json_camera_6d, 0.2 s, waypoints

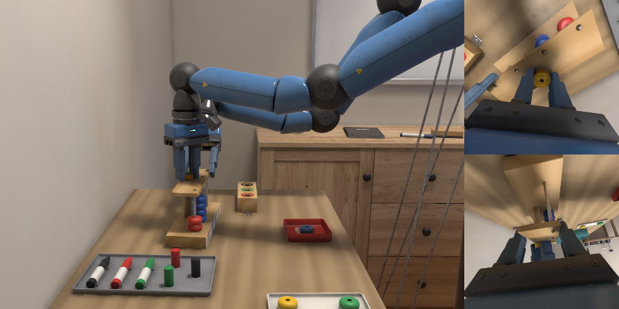R -84 41 1285, -8 85 -52, 99 3 -10, 58. L -106 46 1209, -1 97 22, -78 13 -61, 29. Base. Camera 1213, 0 -97 -22
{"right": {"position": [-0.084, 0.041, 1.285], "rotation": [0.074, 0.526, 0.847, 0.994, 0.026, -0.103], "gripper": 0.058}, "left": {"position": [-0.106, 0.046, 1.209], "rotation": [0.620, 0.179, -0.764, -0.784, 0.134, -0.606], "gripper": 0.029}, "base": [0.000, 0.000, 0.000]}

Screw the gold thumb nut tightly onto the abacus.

{"right": {"position": [-0.084, 0.041, 1.285], "rotation": [0.075, 0.531, 0.844, 0.994, 0.023, -0.102], "gripper": 0.046}, "left": {"position": [-0.105, 0.045, 1.208], "rotation": [0.214, 0.222, -0.951, -0.977, 0.043, -0.209], "gripper": 0.015}, "base": [0.000, 0.000, 0.000]}
